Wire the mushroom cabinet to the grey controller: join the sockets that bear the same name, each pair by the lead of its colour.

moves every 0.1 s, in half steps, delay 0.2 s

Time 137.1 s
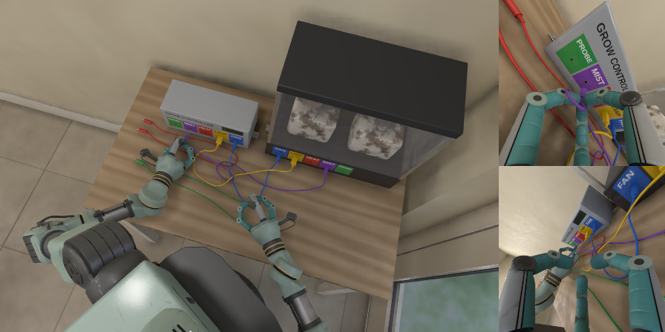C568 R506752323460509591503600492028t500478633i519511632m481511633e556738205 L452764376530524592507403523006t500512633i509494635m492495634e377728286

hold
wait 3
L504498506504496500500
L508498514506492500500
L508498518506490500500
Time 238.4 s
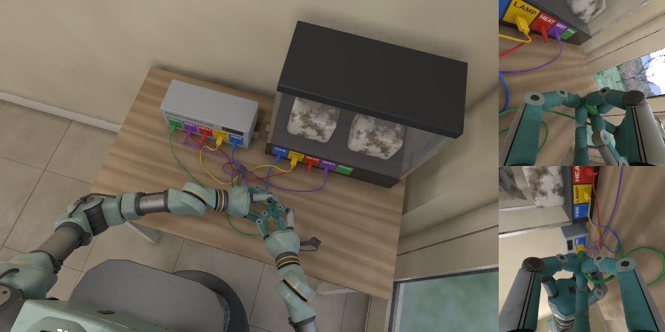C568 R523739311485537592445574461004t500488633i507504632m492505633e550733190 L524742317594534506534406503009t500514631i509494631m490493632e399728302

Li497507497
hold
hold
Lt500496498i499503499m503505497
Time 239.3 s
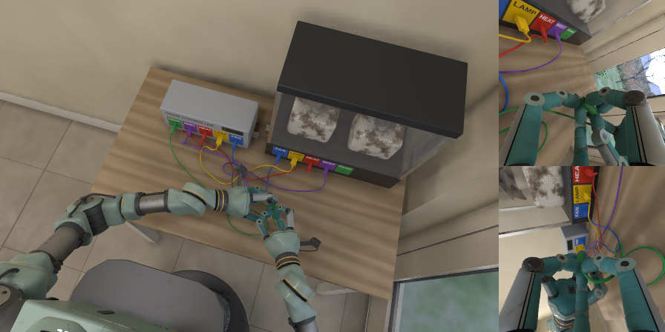C568 R523739311485537592445574461004t500488633i507503632m492505633e550733190 L524741316594534506534406503012t500517631i509492631m489491632e399728302

Li511496501m491497500
Rt500513491i486493488m516491487 Lt500502501i511497502m493498501
Rt500512492i487493489m515491488 Li509498502m497499501
Ri486494489 Li504500502
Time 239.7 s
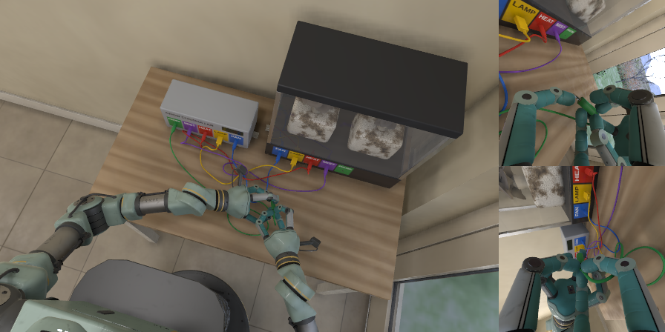C568 R523739311485537592445574461002t500490632i507503632m492504633e550733191 L524741316594534506534406503028t500522632i519488632m481489632e399728302

hold
Ri486493488 Li499501500
L489494500i498501500
L473488505i498501500e473482520
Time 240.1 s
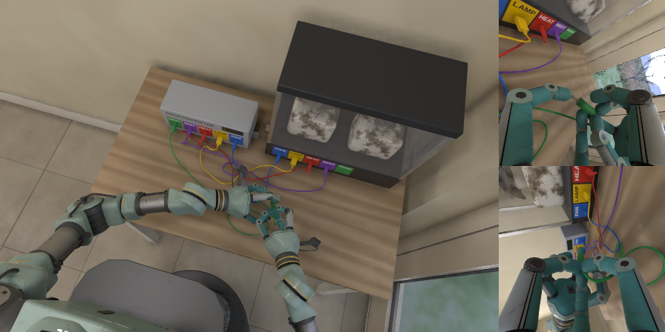C568 R523739311485537592445574461002t500491632i508503633m492504633e550733191 L524741316594534506534406503031t500522632i523488633m480489633e399728302

L457482507i497501499e456470532
L449480511e447460540
L455484507e456466532
L471488504i499500500e473476522
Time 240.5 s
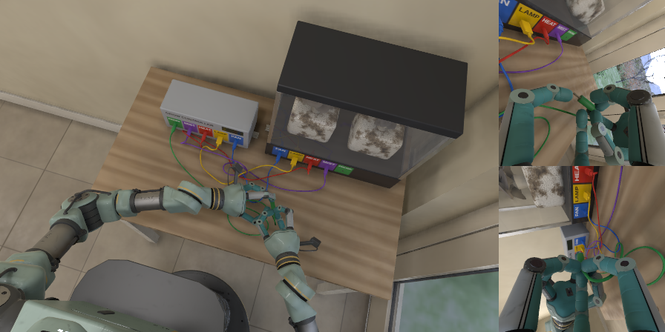C568 R523739311485537592446574461002t500491632i508503633m492504633e550733191 L519740318594534506534406503029t500522632i520489633m480489633e394725305

Li499500500
hold
hold
hold
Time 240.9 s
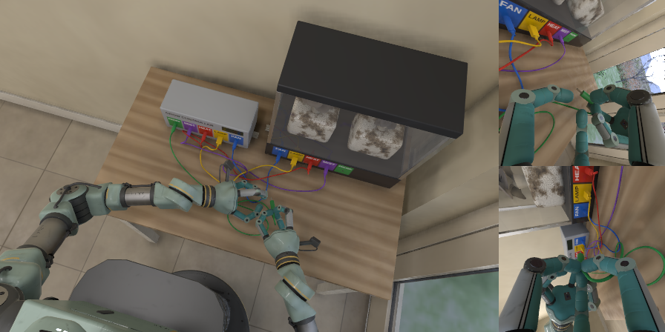C568 R523739311485537592446574461002t500491632i508503633m492504633e550733191 L515738318594534506534406503028t500522633i519489632m480489633e390722308

hold
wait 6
R514504503502502494500 L481492499e485490507
R533512510502504488500 L460488500500494500500e465486508
R561524521504508478500 L429488512499480504500e438498494
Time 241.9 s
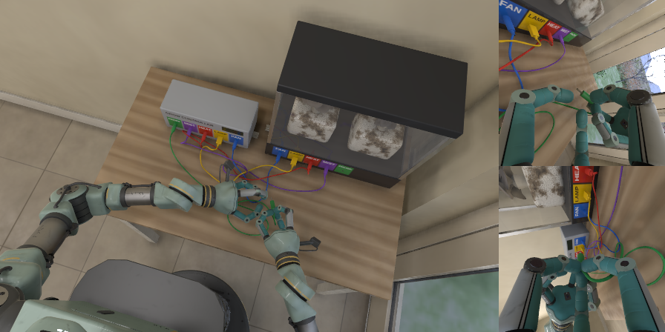C568 R523739311485537592446574461002t500491632i508503633m492504633e550733191 L515738318594534506534406503028t500522633i519489632m480489633e390722308

R583532529507512471500 L405494526497464507500
R604538537510514463500 L384500542493446512500
R617544540511516459500e497508520 L372504550492436514500
R625546543510516457500e494512528 L368504555491430514500
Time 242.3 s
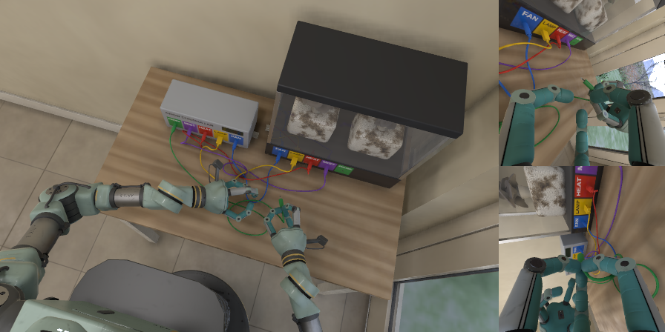C568 R536745315495535594455583467002t500491632i508503633m492504633e551733191 L502738322590538521536407510028t500522633i519489632m480489633e379724304

R627550543510518457500 L367506559493428512500
R627550543510518457500t500511492i484492486m517491486 L367506559494428511500
R624550545510518457500t500512491i482491484m519490484 L366508561497428507500e475542424
R616546544509516459500t500514490i481490482m520489482 L367508559500428504500e486542424
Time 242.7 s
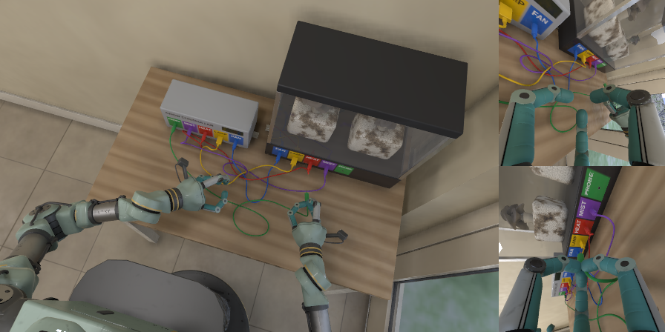C568 R554752322510530595472592474002t500491632i508503633m492504633e550735196 L482739331576545547536411527028t500522633i519489632m480489633e370732292

R601542544509514465500 L367510557501428503500e495540423
R575534545505510476500m521488481 L374510555503430503500
R549526546503506486500i480490481 L385508551503436503500
R526518544 L410506541503448503500
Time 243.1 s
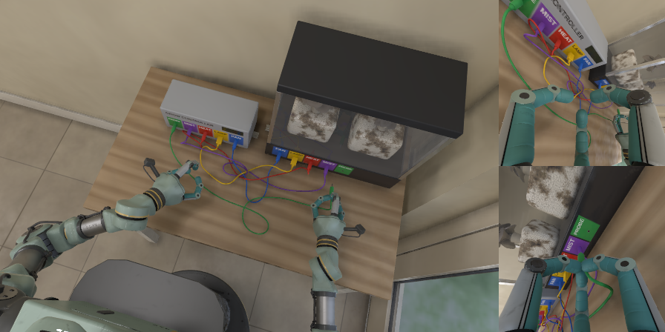C568 R574759329524521595491598481001t500492632i508503633m492505633e546738206 L460741342550547573525412540028t500522633i519489632m480489633e368738280

R514514537 L434506528502462501500
R506506524 L462502516500478500500
R502502511
R499498502 L493498502
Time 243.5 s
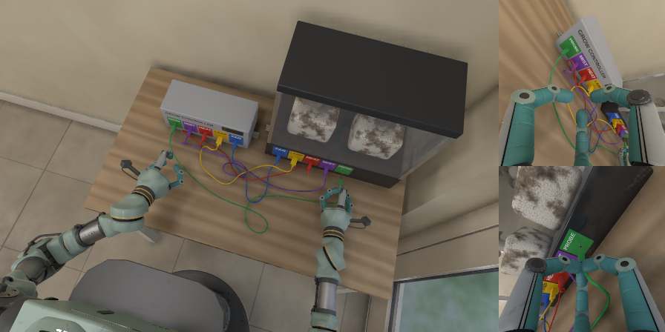C568 R579763337526519595495598482001t500492632i508503634m492505634e546738214 L444742350526547585513412545028t500522633i519489632m480489633e369741274

hold
hold
hold
hold
hold
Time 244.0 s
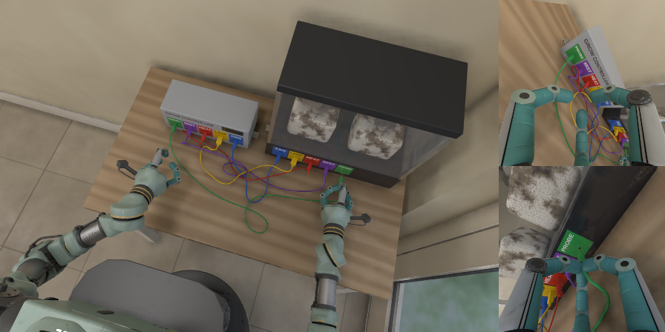C568 R579763338526519595495598482001t500492631i508504634m492505634e546738215 L443742350525547585513412545028t500522633i519489632m480489633e369741274

R498494499 L501498498
hold
hold
L498498499
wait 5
R502498507
R503498516
R505498521
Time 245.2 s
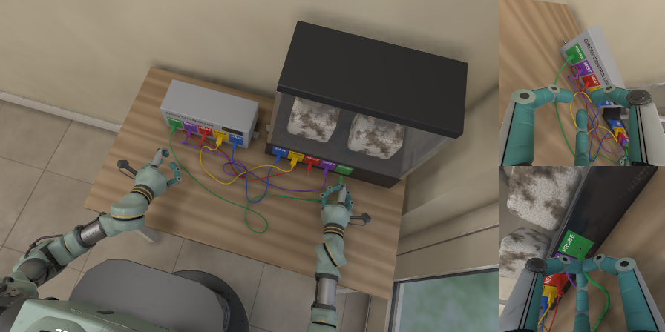C568 R579763338526519595495598482001t500492631i508504634m492505634e546738215 L444742350525547585513412545028t500522633i519489632m480489633e370741274

R504500518
R504504517
R503506514
R502506511
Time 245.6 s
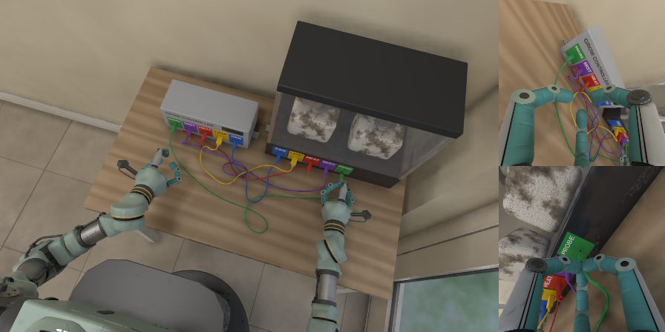C568 R581764341526519595495598482001t500492631i508504634m492505634e547738219 L444742350525547585513412545028t500522633i519489632m480489633e370741274

hold
hold
hold
hold
